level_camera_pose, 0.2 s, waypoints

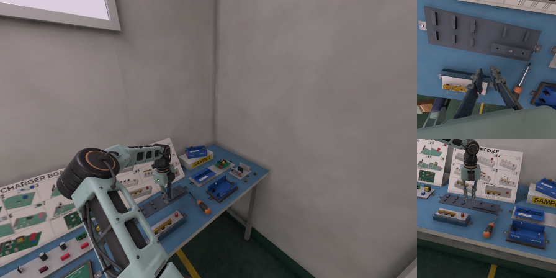R -216 625 607, 1 100 0, 38 0 92, 22. Base. Camera 1569, 0 42 91, 100 0 0
R446656402501600500538500592022 B500500500

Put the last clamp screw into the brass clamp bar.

R447659414500600501556500583022
